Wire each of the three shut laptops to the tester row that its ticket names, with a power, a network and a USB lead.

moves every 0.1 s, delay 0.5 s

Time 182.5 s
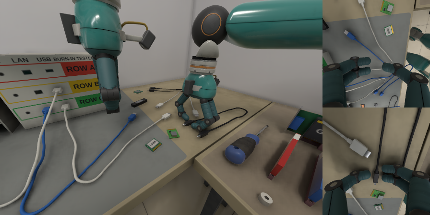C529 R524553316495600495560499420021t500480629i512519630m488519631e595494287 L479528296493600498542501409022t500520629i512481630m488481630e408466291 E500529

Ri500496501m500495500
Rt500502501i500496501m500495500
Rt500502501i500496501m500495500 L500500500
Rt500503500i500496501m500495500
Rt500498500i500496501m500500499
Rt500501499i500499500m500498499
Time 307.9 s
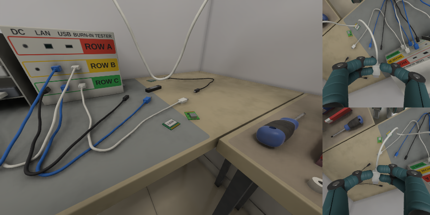C529 R526479318497600508401498488009t500485629i512509629m488513631e596444293 L480479318503600508401502512008t500515629i512493630m488487630e410444295 E500529

B490509573
B490509574
B491509571
B492509565
B493507555
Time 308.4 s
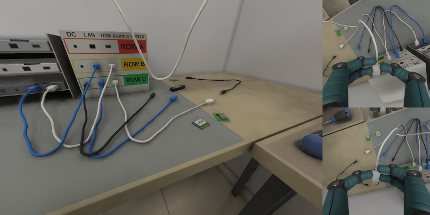C529 R526479318497600508401498488009t500485629i512509629m488513631e599444291 L480479318503600508401502512008t500515629i512493630m488487630e413444298 E500529

B495506544
B496504529
B498502515
hold
hold
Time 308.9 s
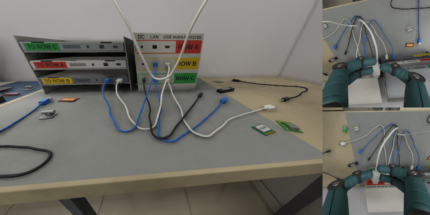C529 R526479318498600508401499488009t500485629i512509629m488513631e598443292 L480479318503600508401502512008t500515629i512493630m488487630e413444297 E500529

hold
hold
hold
hold
hold
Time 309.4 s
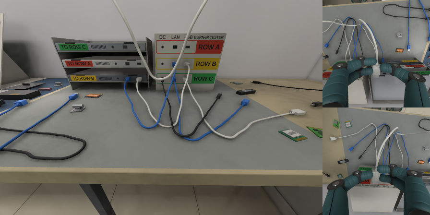C529 R526479318497600508401498488009t500485629i512509629m488513631e596443293 L480479318503600508401502512008t500515629i512493630m488487630e410444295 E500529

hold
hold
hold
hold
hold
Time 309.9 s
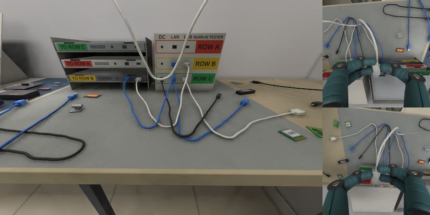C529 R526479318497600508401498488009t500485629i512509629m488513631e596444293 L480479318503600508401502512008t500515629i512493630m488487630e410444295 E500529

R497513506 L503516504500497500500e499498499
R494525511500501499500 L506531508501495499500e500503501
R494531514 L507539511501494499500e500511504
R494529514 L506540511501494499500
R496525513 L505541511501496499500
R497521512500500499500 L503541511501498499500
R499519512 L501539511501499500500
R500518512 L500532512
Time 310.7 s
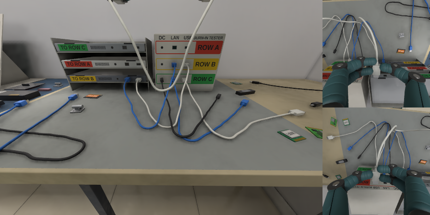C529 R524484320498600508401499488009t500485629i512509629m488513631e595446295 L482485320503600508400502509008t500515629i512493630m488487630e410445295 E500529

R500516512 L500524512
R500514512 L500517512
R500511510 L499511510
R500507506 L499507507
R500504503 L500504503
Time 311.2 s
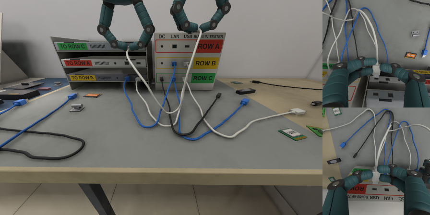C529 R523497328499600507401500489009t500485629i512509629m488513631e592453298 L484506326503599510400503502008t500515629i512493630m488487630e411455298 E500529

hold
hold
hold
hold
hold
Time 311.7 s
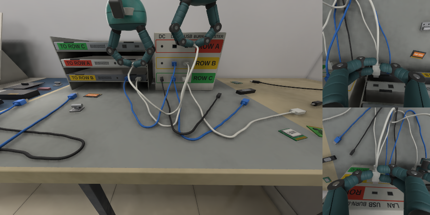C529 R523503333499600507401500489009t500485629i512509629m488513631e591457299 L484515331503599510400503502008t500515629i512493630m488487630e412460299 E500529

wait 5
R500500505500501501500 L500500506499500500500
R500500510 L500500511498501500500
R500500513500501501500 L500500513498501501500
R499500513500501501500 L500500513
R499499511 L499500511
R500499508e498496500 L500500508
R500500504 L500500505
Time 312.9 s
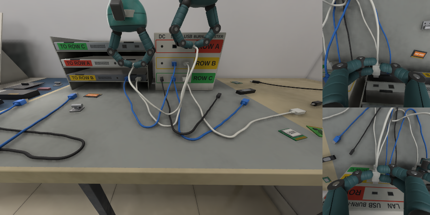C529 R523504334499600508401500489009t500485629i512509629m488513631e591457299 L484515333503599510400503502008t500515629i512493630m488487630e413461299 E500529

hold
R500500500
hold
hold
hold
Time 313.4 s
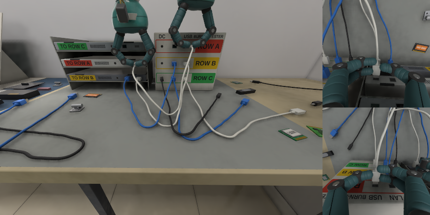C529 R522504340498600507400498491009t500485629i512509629m488513631e589457300 L484516339502600508400502502008t500515629i512493630m488487630e416461300 E500529

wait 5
L500499500499500500500
hold
L500499502
L500499504
L500499504
L500500504
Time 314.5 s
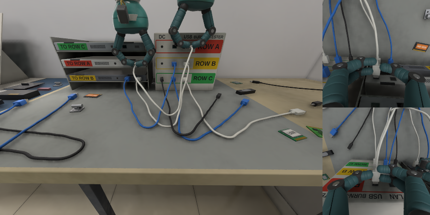C529 R522504340498600508400498491009t500485629i512509629m488513631e588457300 L484516339502600508400502503008t500515629i512493630m488487630e416461300 E500529

L500500505
L500499506
hold
hold
L500500505
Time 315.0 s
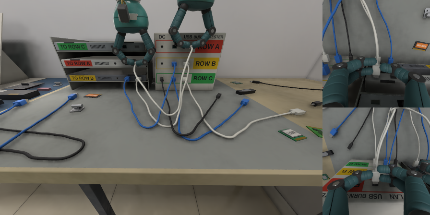C529 R522504340498600508400498491009t500485629i512509629m488513631e588457300 L484515340502600507400502503008t500515629i512493630m488487630e417461301 E500529

hold
hold
hold
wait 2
Lt500486492i500510494m500512494
Lt500481487i500515491m500516491
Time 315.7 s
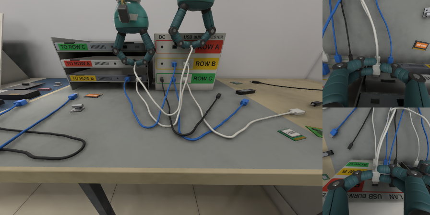C529 R522503340498600508400499491009t500485629i512509629m488513631e588457300 L484515341502600507400502503008t500515629i512493630m488487630e417461301 E500529

L500499506t500480487m500517491
L500499508
L500499509t500480486i500516490
Lt500479486m500518490
L500499510
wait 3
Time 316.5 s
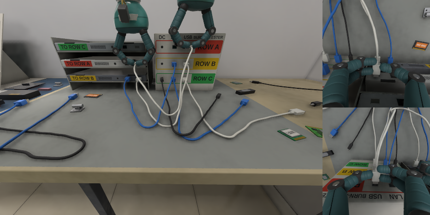C529 R522503340498600508400499491009t500485629i512509629m488513631e589457300 L484515341502600506400502503008t500515629i512493630m488487630e417461301 E500529

hold
hold
hold
hold
L500502509
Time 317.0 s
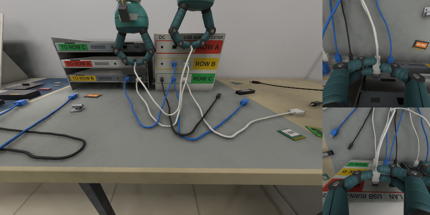C529 R522503340498600508400499491009t500485629i512509629m488513631e589457300 L484515341502600506400502503008t500515630i512493630m488487631e417461301 E500529

L500504509501499499500
L500504508
L500502506
L501501501
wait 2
L500501503
L500501504
L500501506
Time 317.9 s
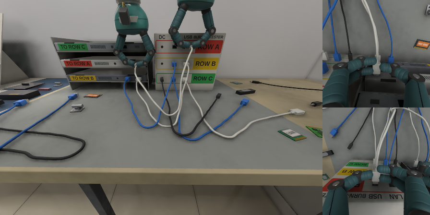C529 R522504340498600508400498491009t500485629i512509629m488513631e589457300 L484516342503600507400503502008t500515630i512493631m488487631e417462301 E500529

L500500508
L500500509
L499500511
L499500512
L498500511501499500500
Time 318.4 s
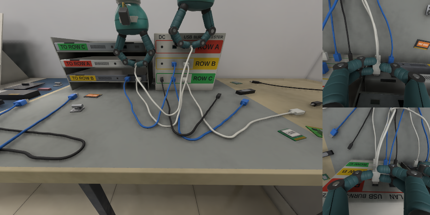C529 R522504340498600508400498491009t500485629i512509629m488513631e588457300 L484516342503600507400503502008t500515630i512493631m488487631e417462301 E500529

hold
hold
hold
hold
hold
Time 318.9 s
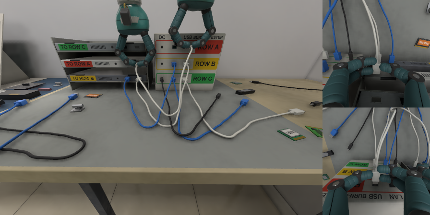C529 R522503340498600508400498491009t500485629i512509629m488513631e588457300 L484516343503600507400503502008t500515630i512493631m488487631e418462302 E500529

hold
L498501508
hold
L498501511
L498501514
L497499516
L496499517
hold
L496501516
L496502516
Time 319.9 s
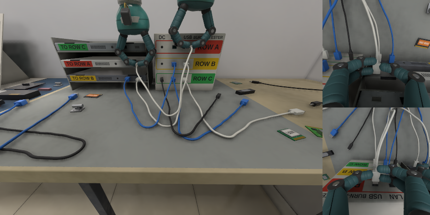C529 R522503340498600508400498491009t500485629i512509629m488513631e588457300 L484516344503600507400503502008t500515630i512493631m488487631e418462302 E500529

L497503516
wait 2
L498502516
L498501516
L497501516
hold
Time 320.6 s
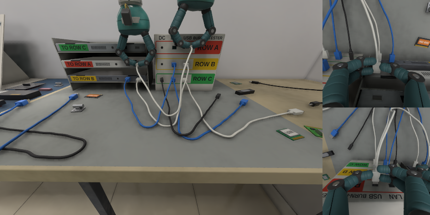C528 R522503340498600508400499491009t500485629i512509629m488513631e588457300 L485516344503600506400503503008t500515630i512492630m488487631e419462302 E500529

hold
hold
hold
L497501516
hold
L497501517
L497501518
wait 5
R500503506 L497502514t500479485i500517489
R500504508 L498502510t500483488i500513492m500514492
R500504508 L498503510t500494495i500500497m500504496
R500502507 Lt500504500i500490500m500494499
R500501507 L498502510t500507501i500487501m500492500
R501501508 Lt500508501i500486502m500492501
R501501508 Lt500505500i500485503
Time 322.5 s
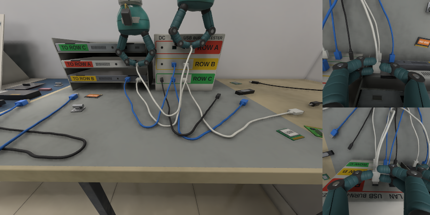C528 R522503341498600508400498491009t500485629i512509629m488513631e588457300 L484515344503600507400503503008t500515630i512492630m488487631e419462302 E500529

R501500509 Lt500501499i500486503m500499500
Lt500499500i500487504
Li500495502
Li500503500
Li500506499
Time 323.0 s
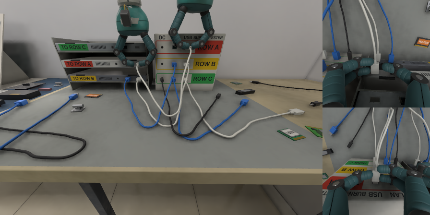C529 R522504343498600507400499490009t500485629i512509629m488513631e587457301 L484516344503600507400503503023t500522630i512484628m488479631e418463302 E500529

hold
hold
hold
Li500501500m500500501
Rt500517490i500489494m500484492
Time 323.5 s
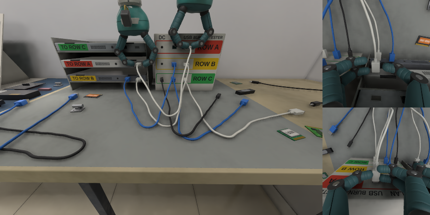C529 R522504343498600507400499490009t500485629i512509629m488513631e587457301 L484516345503600508400503503026t500521630i512475631m488480630e419463302 E500529

R501501506t500520487i500486492m500481489
R501501507t500520486
R501501508t500521485i500485491
R501501510m500480488
R501501511
R501501510
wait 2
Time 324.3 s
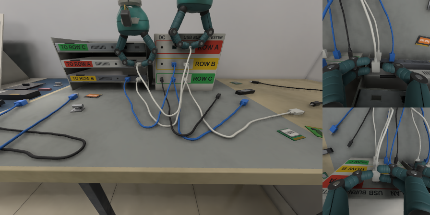C529 R522504343498600507400499490009t500485630i512510630m488513632e587457301 L484516345503600508400503503024t500521630i512480630m488480631e419463302 E500529

Lm500500499
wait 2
R501501510
R501501511
R501500512
R502499513
hold
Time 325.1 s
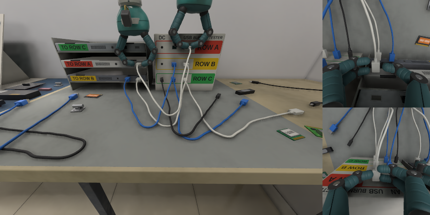C529 R523504344498600507400499490009t500485630i512510630m488513632e586457301 L484516345503600508400503503024t500521630i512480630m488480630e419463302 E500529

R502502513
R501503513
hold
R500504513
hold
R500503513
R500502513
hold
R501502512
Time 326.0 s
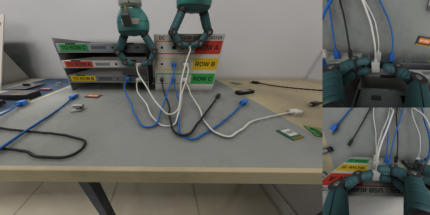C528 R522503345498600507400499490009t500486630i512510630m488513632e586457301 L484516345503600508400503503024t500521630i512480630m488480630e419463302 E500529

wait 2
R500502509t500518487i500487492m500482489 L499501503
R500503506t500509493i500496496m500492494 L499501500
R500503505t500497499i500507500m500503498 L499501499m500501500
Rt500493501i500511501m500507499
Rt500492501i500512503m500508500
R500500505i500512504 L500500501
R500495503t500498500i500510503m500503500 L500495500
R499489499i500502500 L500489499
R500483496t500501500i500498499 L500485497
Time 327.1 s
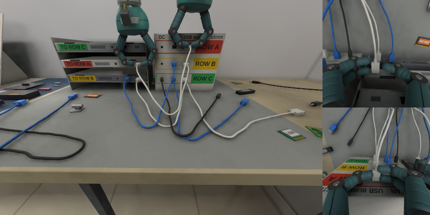C529 R523504344498600507400499490010t500485629i512510628m488514631e587457301 L484516344503600508400503502024t500521630i512480630m488479630e418462302 E500529

R500482491 L500484494
R502478480m500499500 L500477489
R504474469 L500469483m500499500
R510476460500499500500i500499500e522485488 L498464476500501500500
R517482455500498500500e527486485 L494464471500502500500
